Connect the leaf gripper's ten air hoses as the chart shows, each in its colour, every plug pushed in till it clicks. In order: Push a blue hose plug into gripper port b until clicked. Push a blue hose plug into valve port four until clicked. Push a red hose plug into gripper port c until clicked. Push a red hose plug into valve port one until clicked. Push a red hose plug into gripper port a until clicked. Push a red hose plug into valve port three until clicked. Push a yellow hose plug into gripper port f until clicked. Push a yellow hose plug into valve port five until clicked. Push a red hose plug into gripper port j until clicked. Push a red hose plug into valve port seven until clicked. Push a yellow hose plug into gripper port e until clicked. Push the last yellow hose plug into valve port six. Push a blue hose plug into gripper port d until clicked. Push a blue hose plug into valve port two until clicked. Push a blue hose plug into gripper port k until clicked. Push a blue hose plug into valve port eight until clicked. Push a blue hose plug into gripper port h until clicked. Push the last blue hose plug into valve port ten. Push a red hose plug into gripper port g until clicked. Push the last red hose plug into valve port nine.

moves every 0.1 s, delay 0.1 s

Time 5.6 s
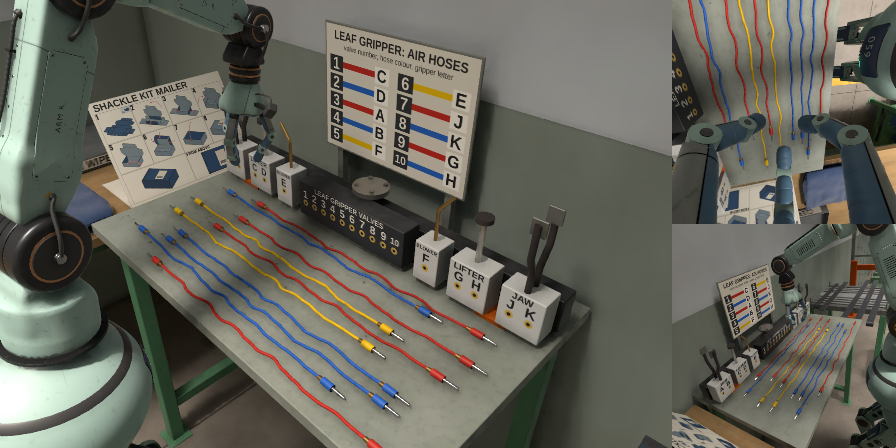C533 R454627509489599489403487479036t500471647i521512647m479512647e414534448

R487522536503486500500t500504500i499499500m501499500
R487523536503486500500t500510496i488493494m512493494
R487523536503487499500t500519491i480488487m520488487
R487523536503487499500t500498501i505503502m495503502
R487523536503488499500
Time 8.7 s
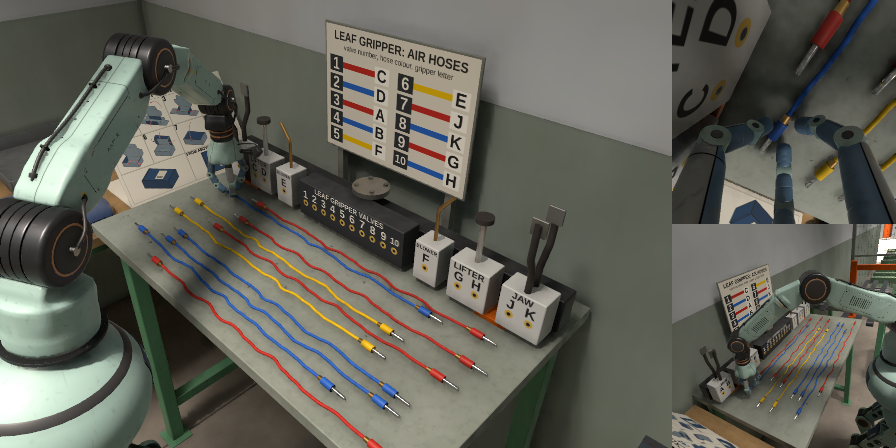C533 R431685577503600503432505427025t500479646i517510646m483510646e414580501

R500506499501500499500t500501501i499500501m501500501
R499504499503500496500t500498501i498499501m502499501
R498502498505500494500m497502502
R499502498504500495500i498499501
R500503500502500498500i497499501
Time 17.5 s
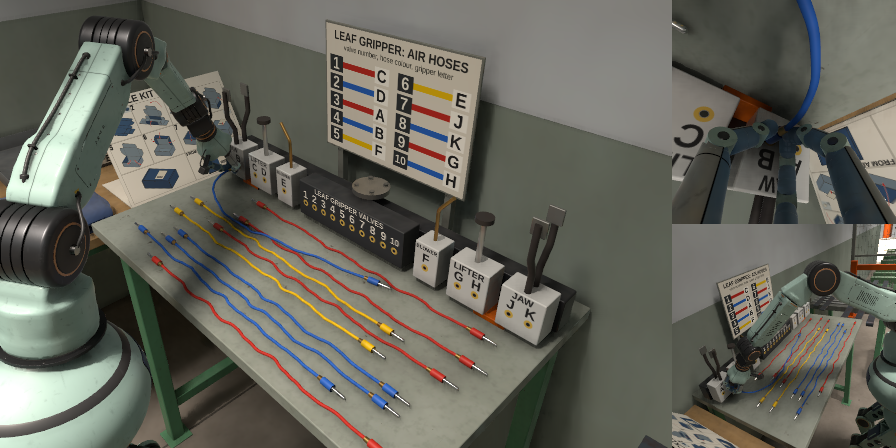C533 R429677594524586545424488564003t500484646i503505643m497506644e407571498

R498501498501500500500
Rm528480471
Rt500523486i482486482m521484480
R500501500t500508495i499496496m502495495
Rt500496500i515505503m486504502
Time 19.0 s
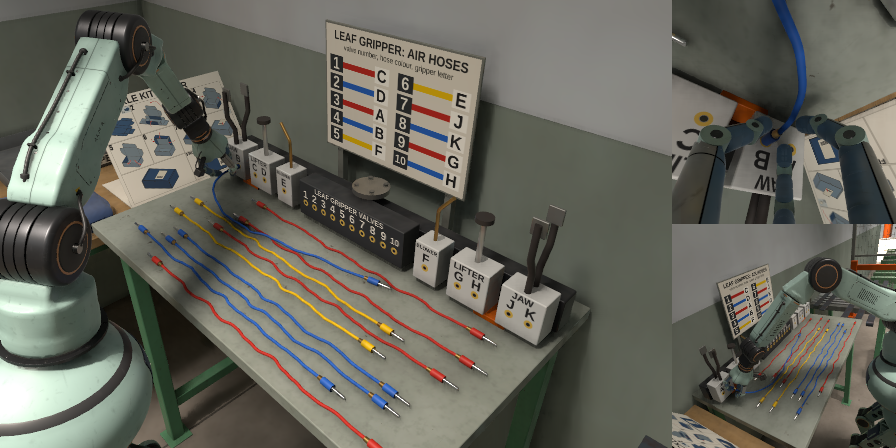C533 R427677592524586546424487564030t500477647i520511647m480512647e406569496

R496474487
R507472473499503500500
R521479461497507501500
R532486456495510503500
R537492456494512503500
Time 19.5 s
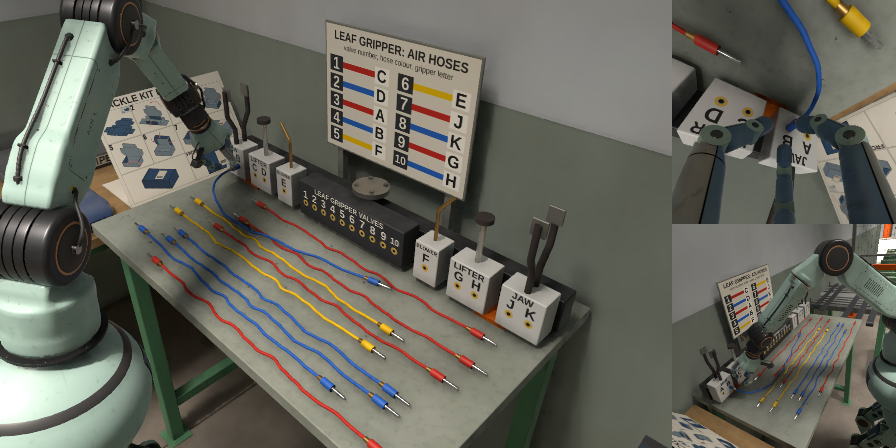C533 R432666579526587542429488569030t500477647i520511647m480512647e407557487

R538496456493514503500
R539498456493515504500
R539499456494515504500
R539499457494516504500
R540500457494517505500
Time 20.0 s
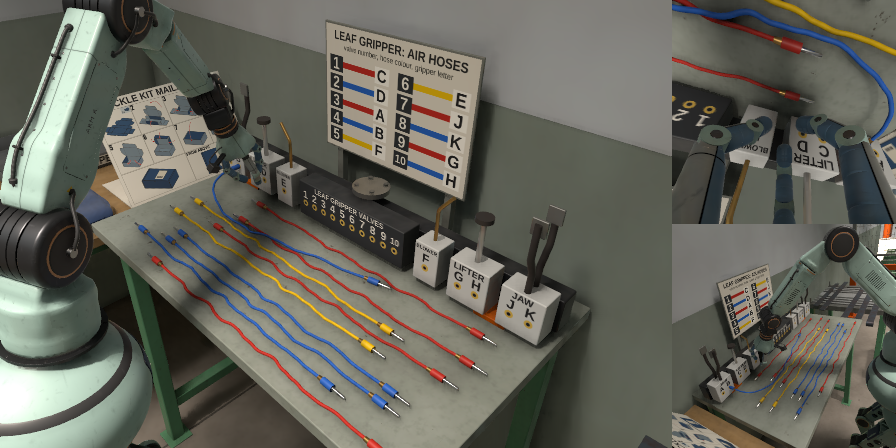C533 R453664555528592526450491586030t500477647i520511647m480512647e414550477

R540500457495517506500
R540500457495518506500
R540501457496518506500
R540501458497518506500
R540502458497519506500
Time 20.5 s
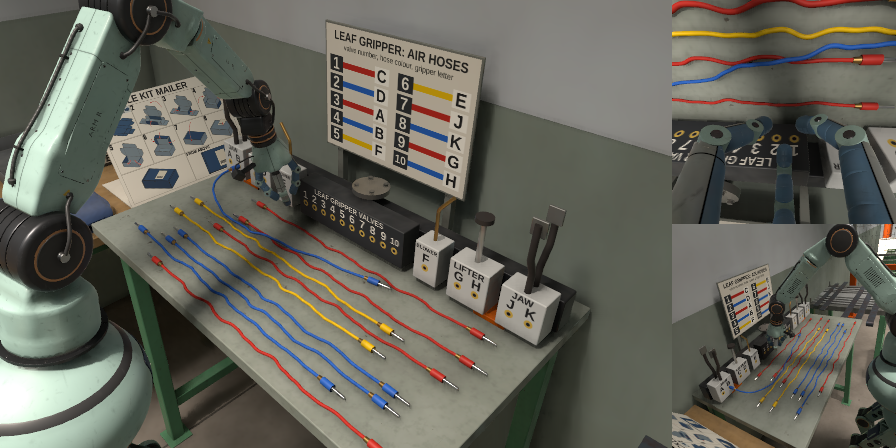C533 R474665531523597510481494598030t500477647i520511647m480512647e424548469

R541503457498519506500
R540504456499519507500
R539505457500518506500
R539507457500517505500
R539510458500517505500
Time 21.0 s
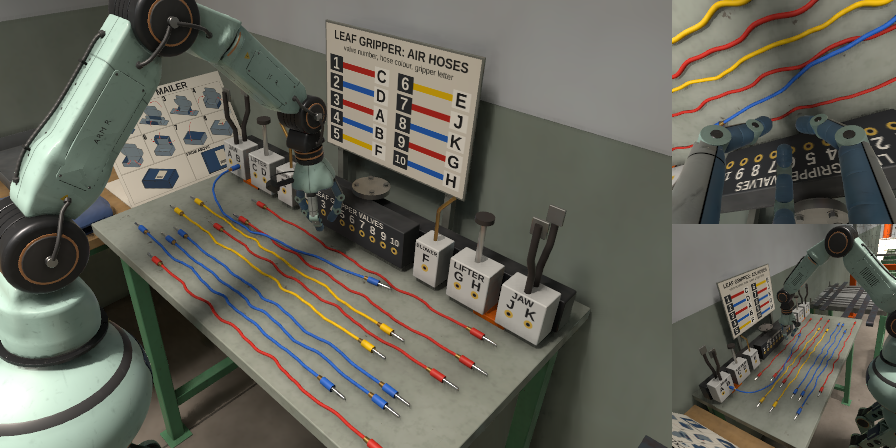C533 R496667507512599502517496599030t500477647i520511647m480512647e436550462

R537514460500516506500
R532522466500513505500
R524528473499510505500
R516527481499507504500
R510521489499504503500
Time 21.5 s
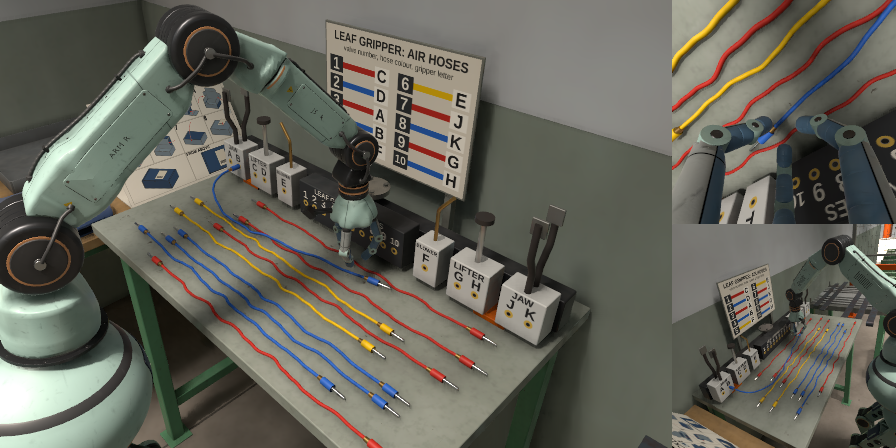C533 R513678488502600500540499591030t500477647i520511647m480512647e451559457

R505512495500502501500
hold
hold
R499500500
R501500499
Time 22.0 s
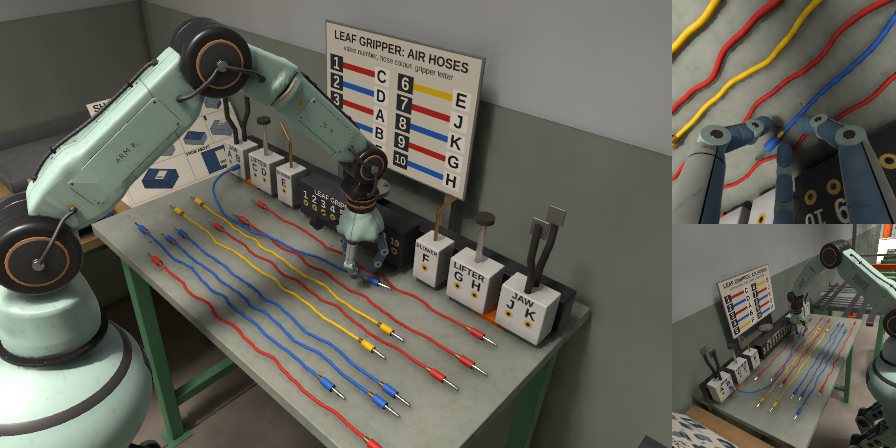C533 R515682486500600500543500590030t500477647i520511647m480512647e455563457

R508502498500501500500
R515505496500502500500
R516506496499502500500
R513506497499502500500t500502499i499500499m501499499
R506508499t500507498i493496497m507495497
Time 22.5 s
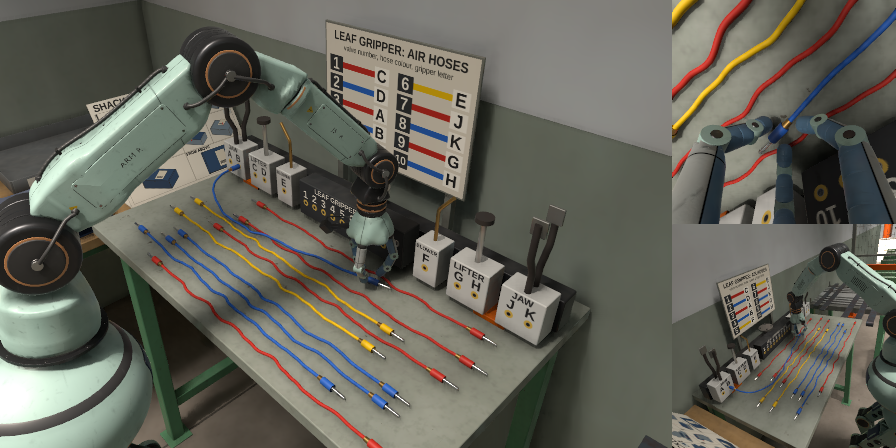C533 R520684485500600499545501589030t500477647i520511647m480512647e458567456

R502510500t500504500i496498500m504497500
R500510500t500505498i494496497m507496497
R500507500t500502501i499500502m501499502
Ri498499501m502499501
R500501500499500500500t500498501m497502502
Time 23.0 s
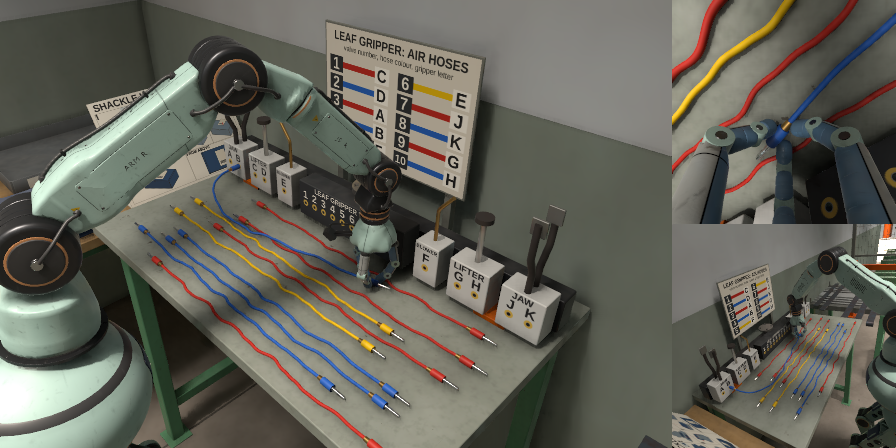C533 R522688484500600499546501589018t500483646i515509646m487508646e461570457

R500502500499500501500i497498500
Ri497497500
Ri497497501
Ri497497501
Ri496497501
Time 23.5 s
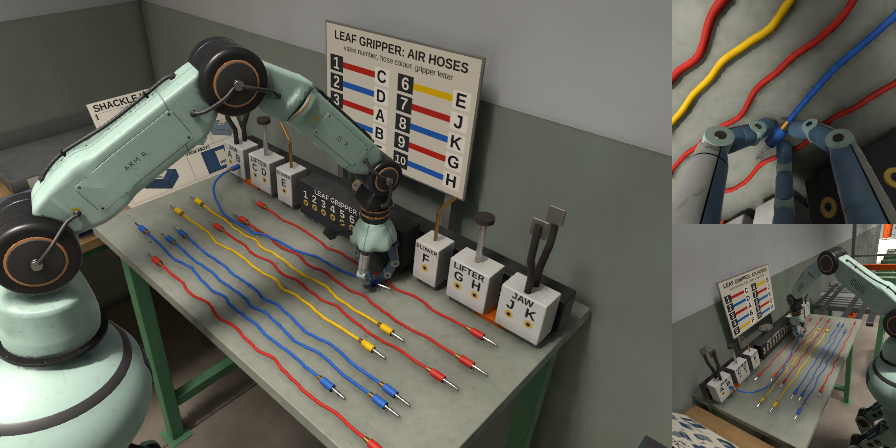C533 R521688485499600498546502589018t500480647i511507647m485509646e461571457

Ri496497500
Rt500501500i499499500m501499500
Rt500509496i490494493m511493494
Rt500517492i481488486m520488488
Rt500522488i476485480m524486483
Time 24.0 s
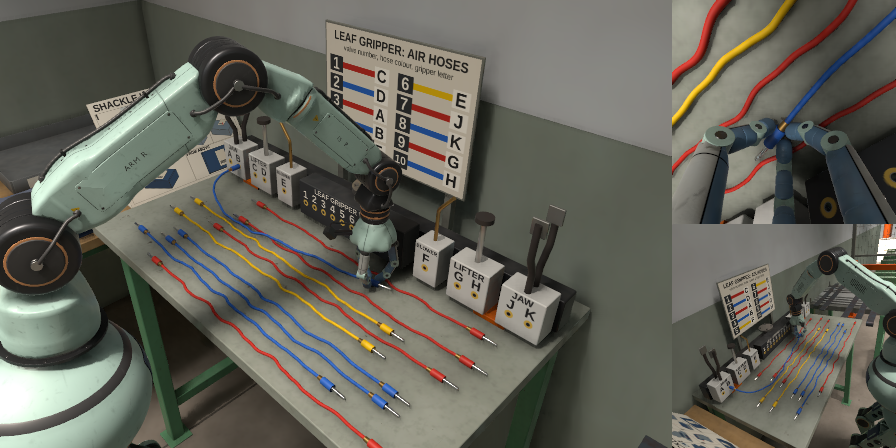C533 R521688485499600498546502589010t500482646i506506645m490506644e461571457

Ri480484483m516490489
R500499500t500521489
R496487500500499499500i480485483m517489488
R491471499501497498500t500517491i482487486m514491490
R483458499501491497500t500514494i486489490m510493494
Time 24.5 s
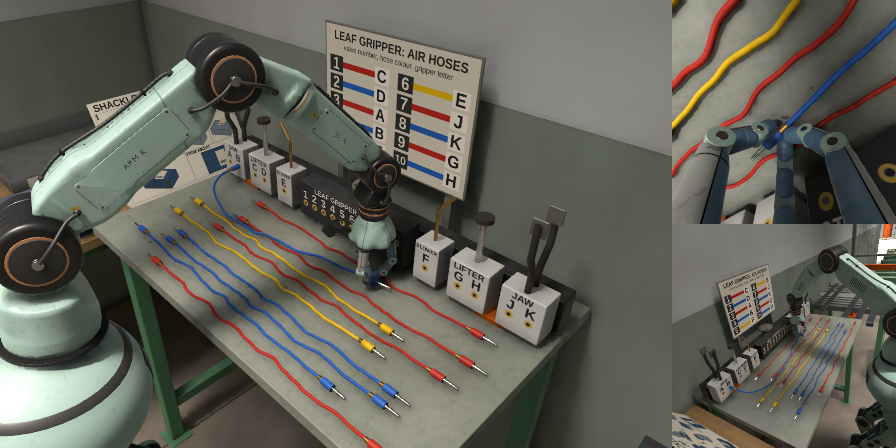C533 R520684484500600498545501589006t500483646i504506644m493505643e460569457

R476453499501485497500t500515493i485488489m512492493
R469454502501479498500m512492492
R462458506500474499500t500517491i483487486m514491490
R457464509499471499500t500519490i480485484m516489488
R455470510499470499500t500520489i479485482m517489487
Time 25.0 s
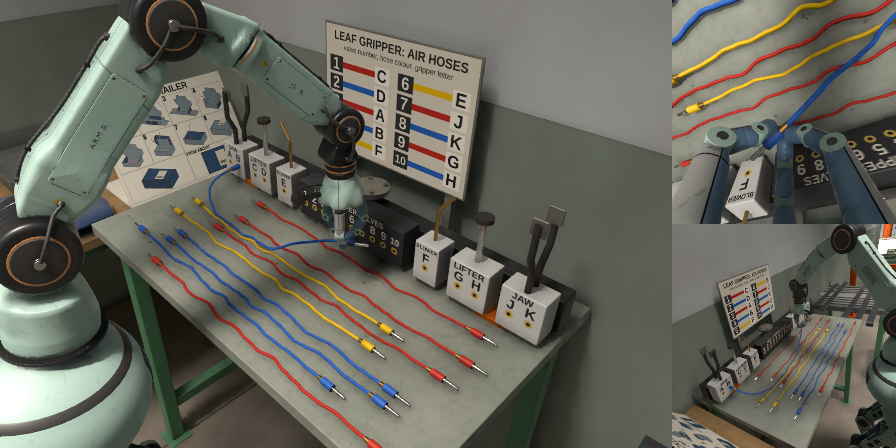C533 R504661486506600501510498599006t500483646i504506645m493505643e442548451

R457479515500469500500t500521489m518489487
R460489522499468501500i479485482
R469506530498468502500
R479522535498469503500t500518491i482486485m515490489
R488533539498470504500t500516492i484487487m513491491
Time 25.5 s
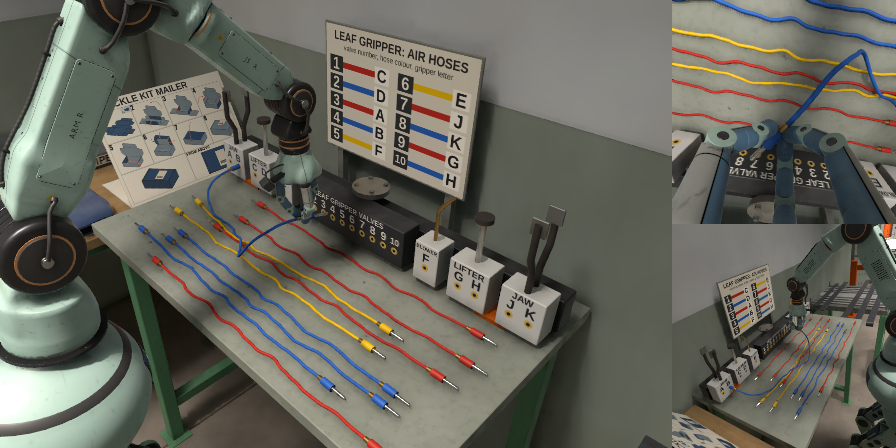C533 R484656497505600502452500588006t500484646i504506645m493505643e427540451

R495538538498473504500t500518491i482486486m515490490
R502536535499478502500t500520489i480485483m517489487
R507532532500483501500t500521488i479484482m518488486
R511523524501491500500
R512515516501496499500t500521489
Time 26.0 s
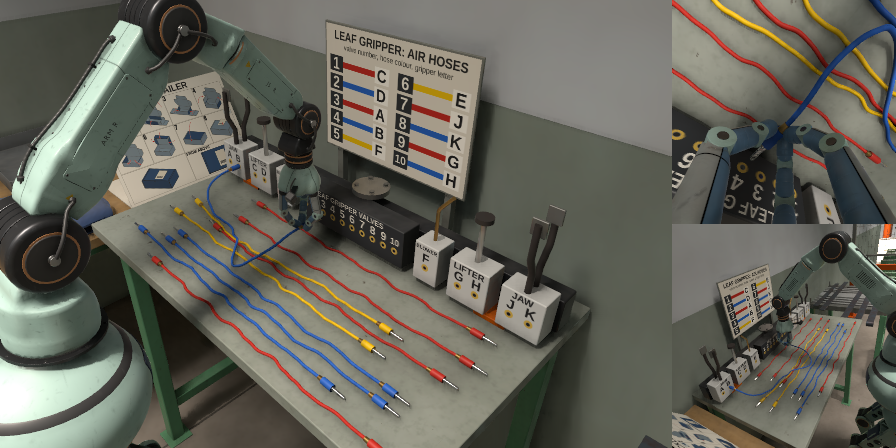C533 R483674516500600499421500561006t500483646i504506645m493505643e437554467

R508507507
R503502502501500499500t500518491i482486485m516490489
R501500500t500514493i486488489m511492493
hold
Rt500515493
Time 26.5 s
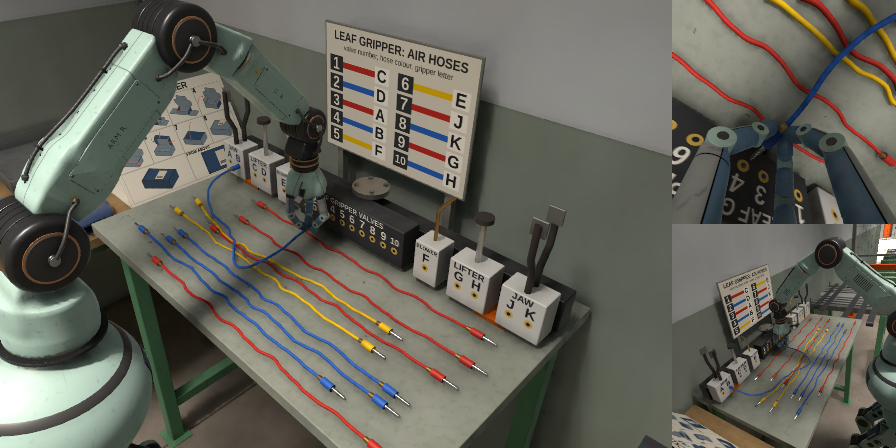C533 R486677519501600501419501559006t500483646i504506645m493505643e440559471

hold
hold
hold
hold
R502500501500499501500
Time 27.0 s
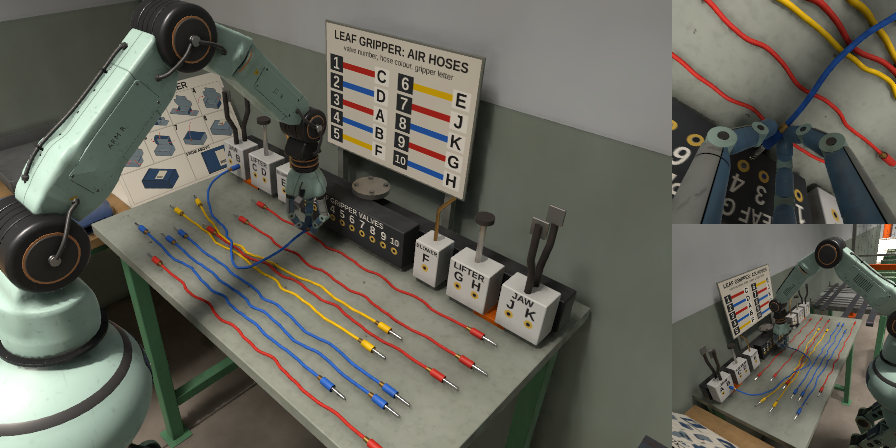C533 R486677519501600501419501559006t500483646i504506645m493505643e440559471

R504499502499497502500
R506499503498497502500
R506500503499497502500
R505500503499498501500
R504499503
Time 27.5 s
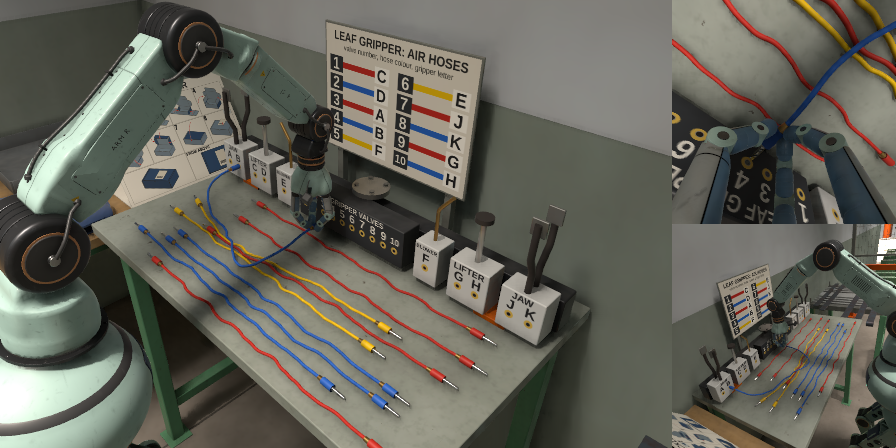C533 R489677520498600499417499555006t500483647i504506645m493505643e441561472

R504500504500499500500
R504500504
R504500504
R504500504
R504500504502500499500
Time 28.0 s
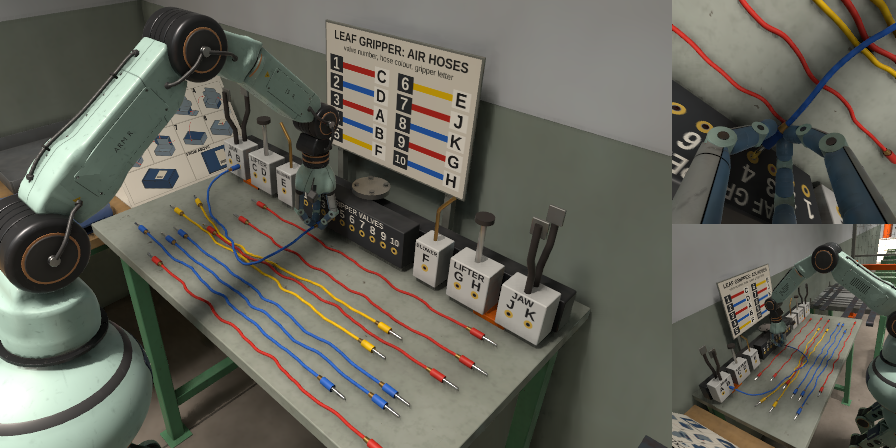C533 R491677522498600498416499554006t500483647i504506645m493505643e443563473

R503500503503500497500
R503499503504500495500i485488489m512492492
R503499503507500493500
R503499504509500492500t500518491i482487486m514490490
R503499503506500494500t500520489i480485483m516489488
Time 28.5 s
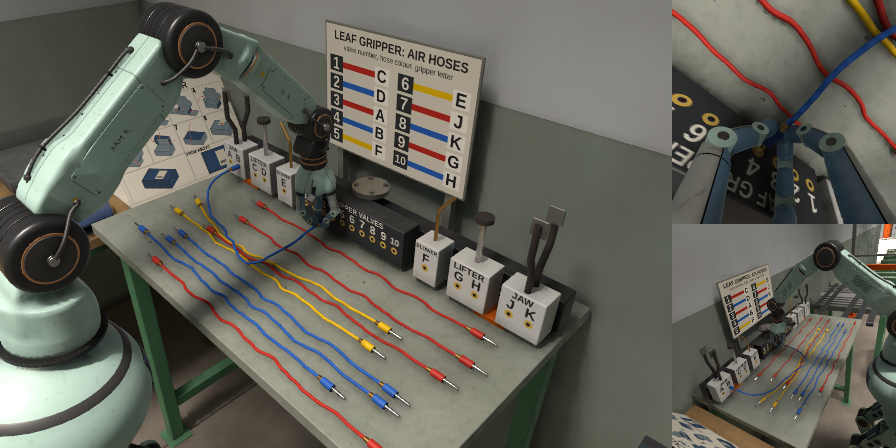C533 R492677524506600506416501554006t500483646i504506645m493506643e441561472

R503499503t500522488i478484481m519488486
hold
hold
R500500500502501498500
R499501498504502496500t500515492i485487487m513491490
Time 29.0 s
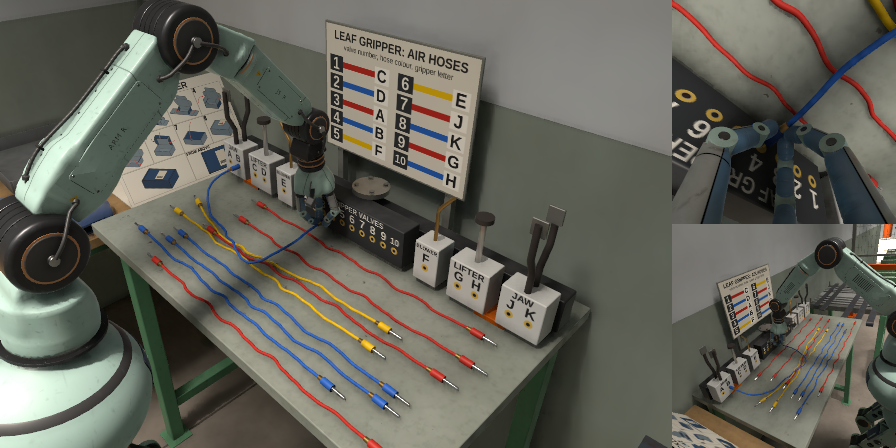C533 R493677525510599510416503555006t500484646i504506645m493506644e440559470

R498501498506502495500t500504497i501497496m500498498
R498501498508502494500t500495500i514504501m489504502
R498501498510503491500t500493500i515505502m487505503
R498502498511503490500t500498501i502498503m494502503
R499503498511503490500t500499501i499498502m497502502
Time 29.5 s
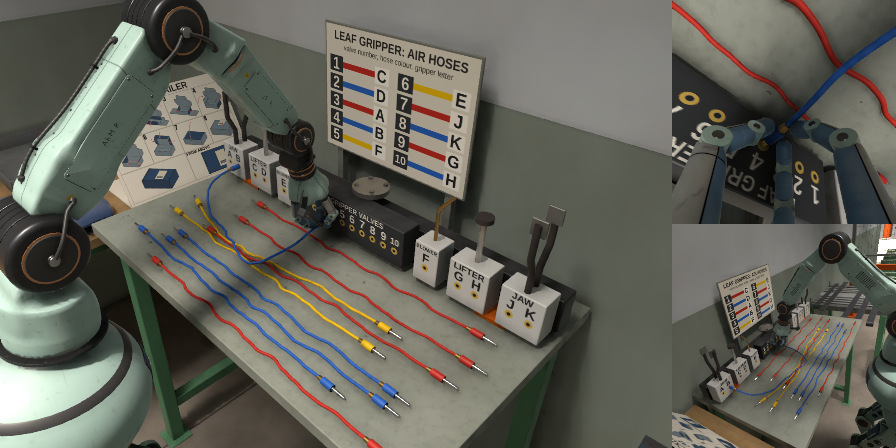C533 R493677524523594524419505559023t500479646i515509646m484509646e438555467

R500502498510503491500t500499500i496497500m499501500
R498502499506502494500t500501500m501500500
Rt500511496i487492492m513493494
R500500501500500499500t500523489i474485481m526485483
Rt500530481i466480468m534480471
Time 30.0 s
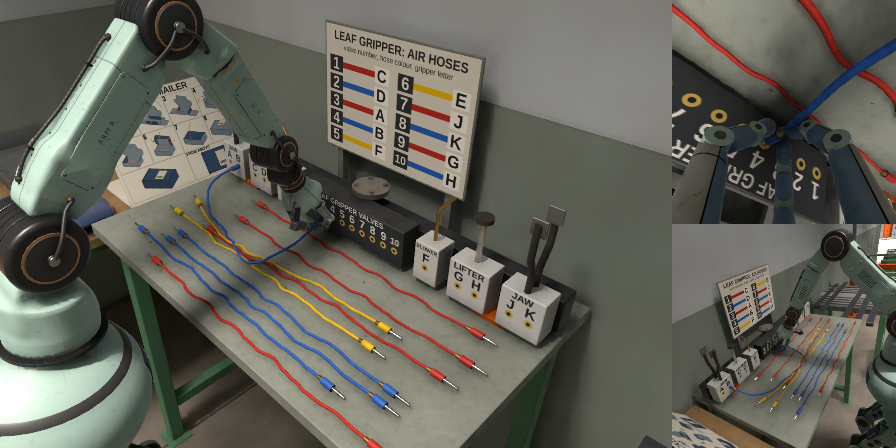C533 R492678524533588534422506562011t500483646i508506645m489507644e436553466

Ri470480471m527483476
Ri472481472
Ri475481474m524483479
hold
Rm524483478
hold
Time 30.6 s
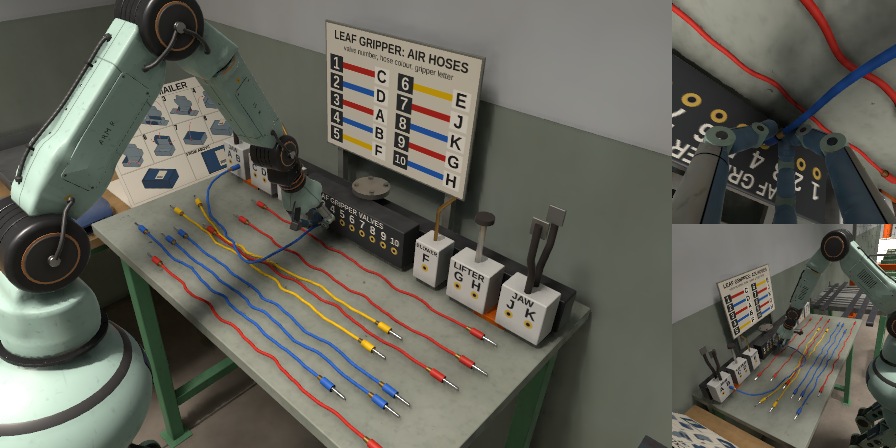C533 R493678524533588534422506562004t500484645i502505643m495506641e436553466

hold
R502499503500501500500i474481473
R504499506500502500500
R506499508
R508499509501502499500
R509499510501503500500
R511499512501502500500
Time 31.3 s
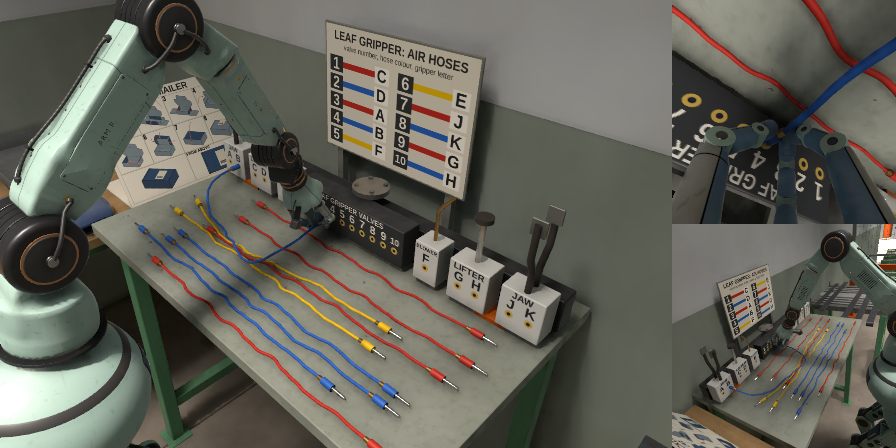C533 R493678525533589532424505564004t500484645i503505643m496507641e436553467

R513499513502501499500t500527483
R513499513502501499500
R509499510
hold
hold
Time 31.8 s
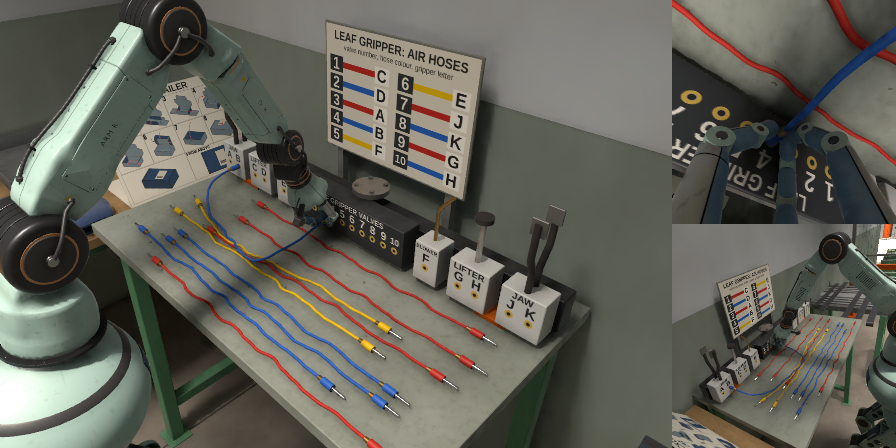C533 R495678527534589531426504567004t500484645i505505643m497507641e437555468

R503499503
R498499499
R498499499i471481472
R498499499i472481473m522483478
R499499500t500520489i481486483m515488487
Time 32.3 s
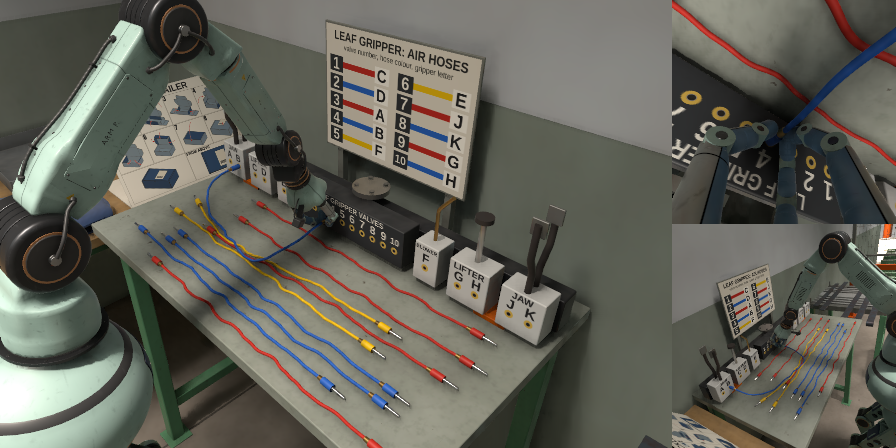C533 R495678527534588532426504567004t500484645i504505643m496507641e437554467

Rt500506497i500497497m499497499
Rt500495501i514505503m486504505
R499499499t500493501i517506503m485505505
R498500498i517506504m486504505
R497500497i508504502m493503502
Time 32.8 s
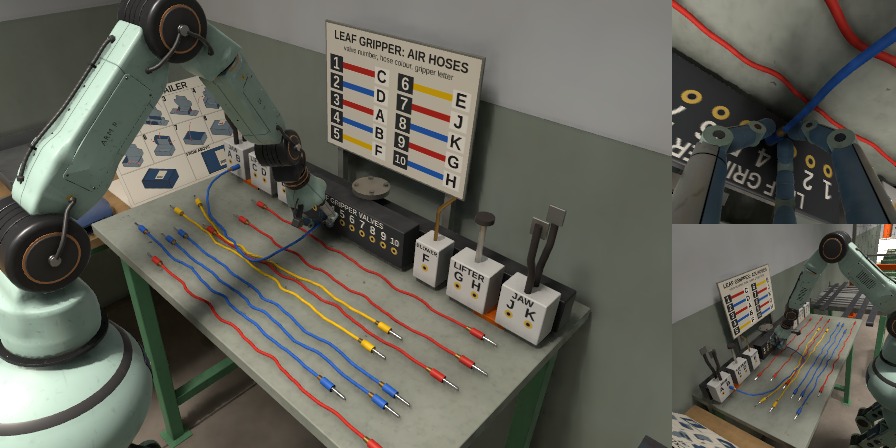C533 R495678526534588533426504567019t500480646i514508645m487509645e437554467

R496499497t500499501i502501501m495502502
R496498497i499500500m497501500
R497499497t500501500m499500500
Ri499500500m501500500
Rm501500500
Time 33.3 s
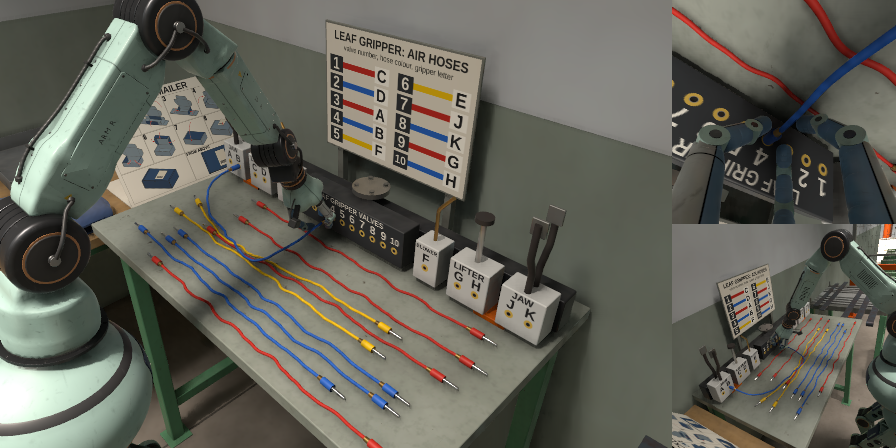C533 R493677525534588533426504567032t500477647i521512647m479512647e436553466

hold
R499498500
R496488497500499499500
R491476494500497498500
R481471501497488495500
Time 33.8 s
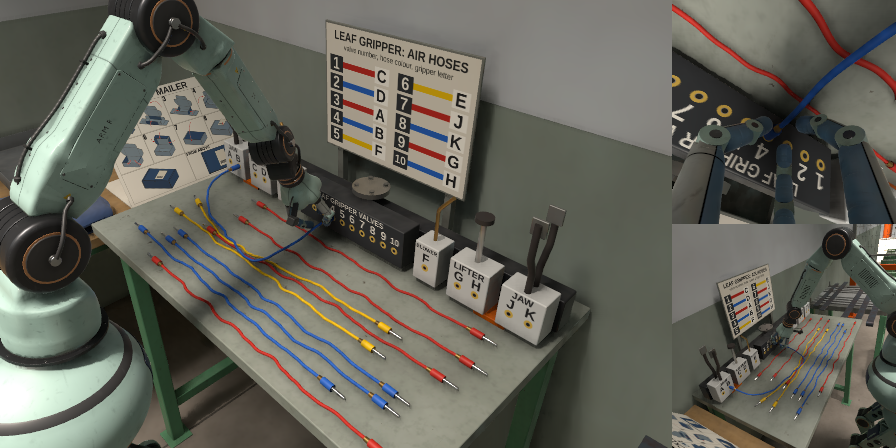C533 R492674524535588533425505566030t500477646i520512647m480512647e434551465

R474475510492479493500
R473485519489474493500
R475494523489473493500
R478499524489473494500
R479501524488473494500
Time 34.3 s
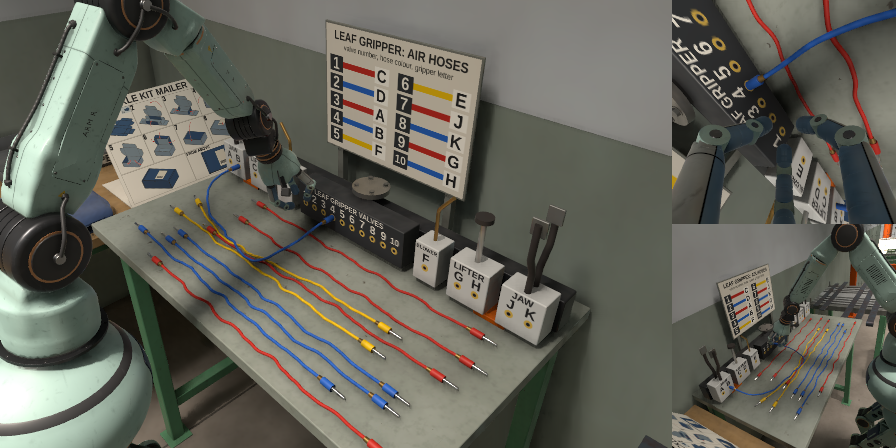C533 R479664532532589533407524528030t500477646i520512647m480512647e425544463

R479502524488472494500
R480504523489472494500
R480506523489472494500
R480508522489472495500
R480512522489472496500
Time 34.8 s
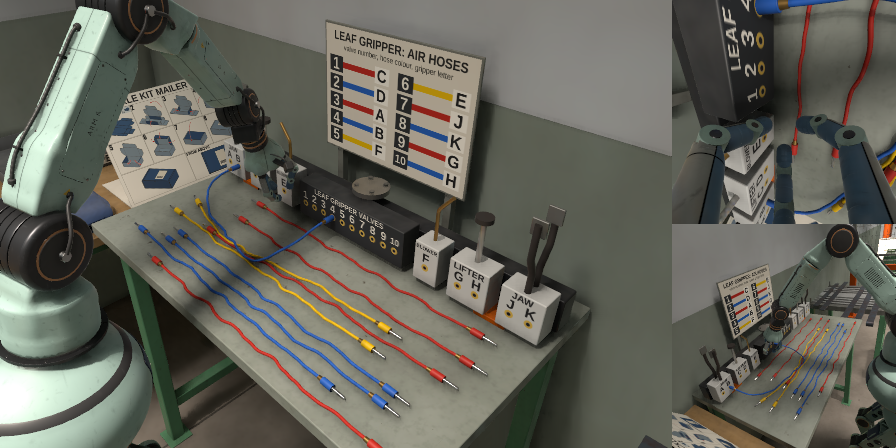C533 R467667544527592528411535472030t500477646i520512647m480512647e422548470

R481518521489473497500
R482524518489474498500
R484526515490477499500
R488524511493484499500
R491519508495490500500
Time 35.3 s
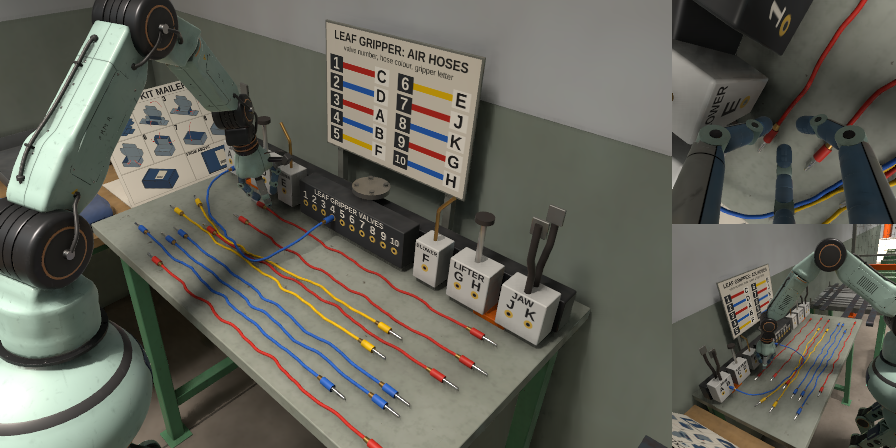C533 R457678554520596520436528429030t500477646i520512647m480512647e422557482

R495511504
R498503501500499500500
hold
hold
R498503507
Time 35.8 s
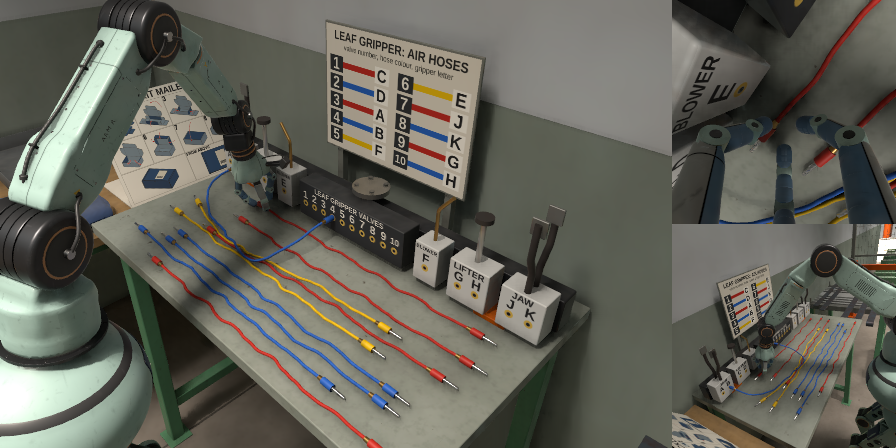C533 R455682555519597518440526424030t500477646i520512647m480512647e422561485

R496505513
R495506513
R496506510i499499499m501499499
R498509504t500506498i492495497m508495497
R499510500499500500500t500501500i499499500m501499500
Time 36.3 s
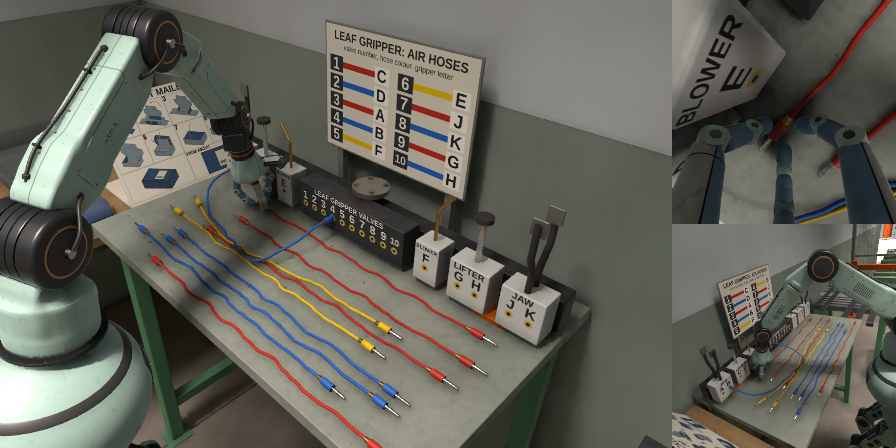C533 R453685561518597518440526424029t500477646i520511646m481511646e421565489

R498507497496500504500t500508497i490494496m510494496
R496503495493500508500t500498501i501501501m499501501
R494501494491500510500t500499501i502502501m498501501
R494501495490500510500t500497502
R495501496492500508500
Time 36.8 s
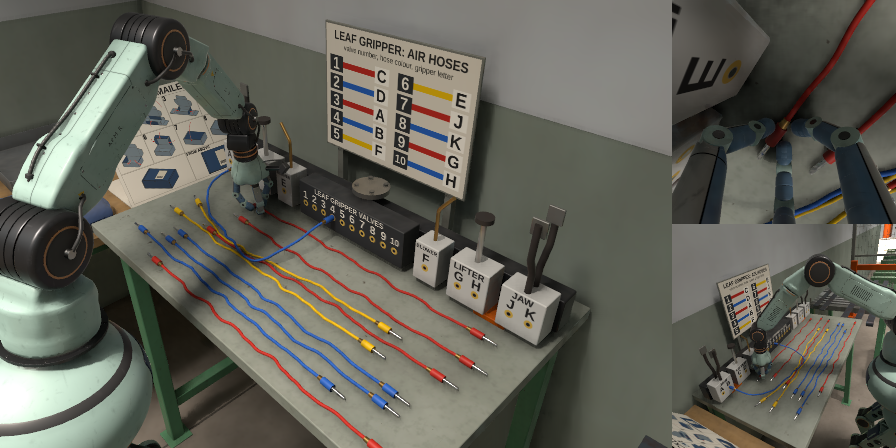C533 R451688558507599507438510422022t500480646i516509646m484509646e423569491

R496501497495500506500i501500500
R497502498497500503500t500506497i494496497m507496497
R499503499499500500500t500513494i484491492m516491492
R499503498504500495500t500519490i476486485m524486485
R498502498508500492500t500518491
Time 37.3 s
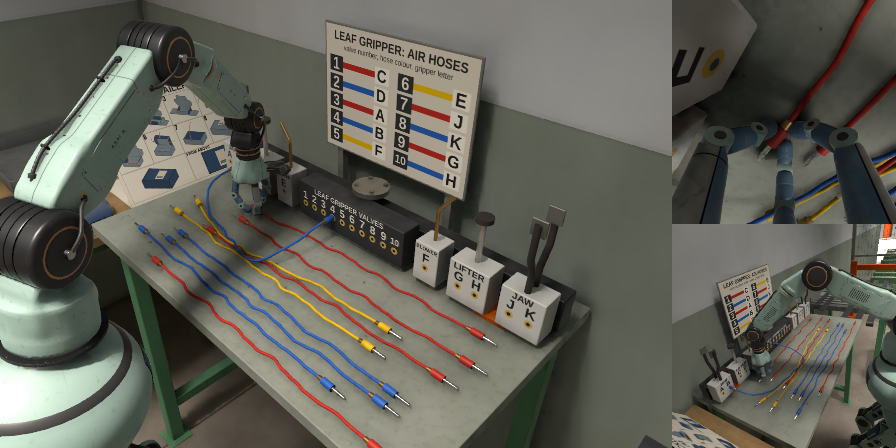C533 R449688557502600501438502422011t500484645i510507643m491507643e424572493

R498501498506500494500t500519490i484488489m511488491
Rt500517491i488489491m506490494
R500501500501500499500t500516493i490489493m505490496
Rt500514493i492490494m502491497
Rt500516492i490488492m504489495
